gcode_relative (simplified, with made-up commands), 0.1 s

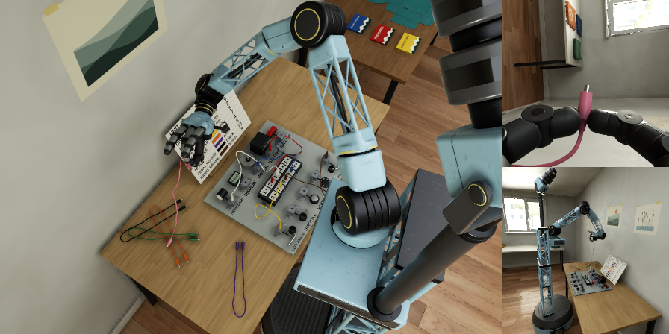R 615 -1 532, -15 97 -19, 14 21 97, 5, tips 0 -16 159, 30 95 176, 0 12 161, -30 95 176. Base. Camera 167 583 1657, 19 -49 -85, -93 -38 0

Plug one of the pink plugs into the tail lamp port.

G91 G1 X0.4 Y0.4 Z9.8 A0.0 B0.0 C0.0 S0.0
